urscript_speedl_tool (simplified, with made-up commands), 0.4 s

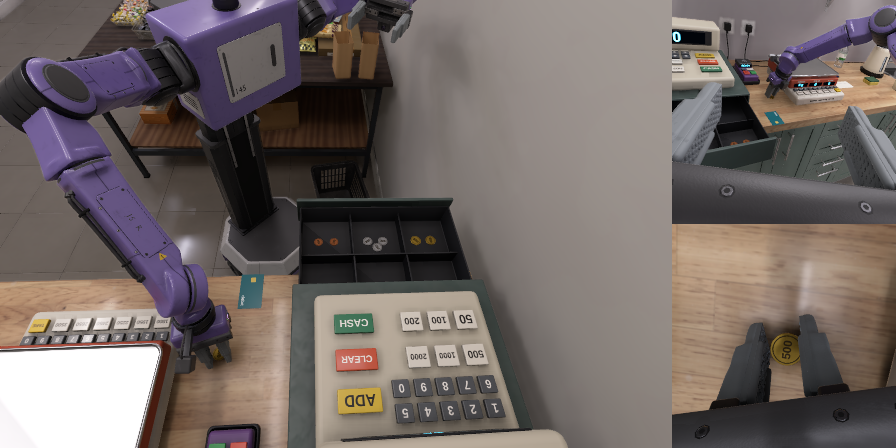R -207 687 131, 11 95 -31, -94 0 -34, 26. L 98 317 743, -44 7 -90, -90 -3 43, 94. Camera 709, 4 83 56, 100 -5 0

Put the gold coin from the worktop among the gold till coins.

right: speedl(in_tool([-0.014, 0.002, -0.073, -0.01, 0.05, 0.00]), a=5)
right: rq_move(188)
left: speedl(in_tool([0.000, 0.000, 0.000, 0.00, 0.00, 0.00]), a=5)
left: rq_move(0)
